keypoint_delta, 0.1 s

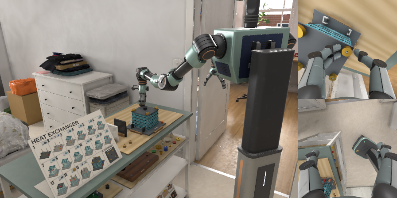R 492 532 1762, 1 100 0, 79 -1 -61, 126, tips 0 -80 143, 12 78 144, -12 79 144. L -57 604 1599, 0 100 0, 22 0 98, 31, tips 0 25 146, 12 -23 146, -12 -24 146. Base. Camera 759, -1 33 94, 100 3 0

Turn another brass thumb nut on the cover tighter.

R500500500t500501500i500500500m500500500 L500504500501500496502500505t500499500i500499500m500500500 B500500500
